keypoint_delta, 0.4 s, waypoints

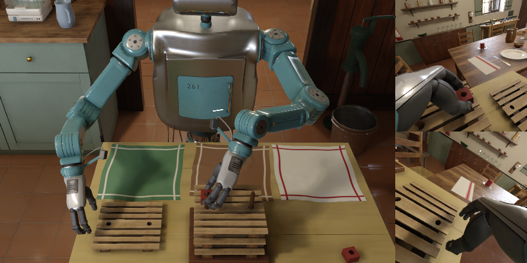R -308 930 762, 22 98 -1, -6 0 -100, 68, tips 15 6 124, 21 89 125, 4 89 125. L 29 802 733, -51 86 2, 1 -1 100, 30, tips 15 -24 124, 21 -69 125, 4 -69 125. Base. Camera 1779, 0 62 78, 100 0 0

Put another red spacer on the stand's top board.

R500500500500500505500500496t500500500i500500500m500500500 L501510500499501486500500515t500492499i501505499m500503499 B500500500
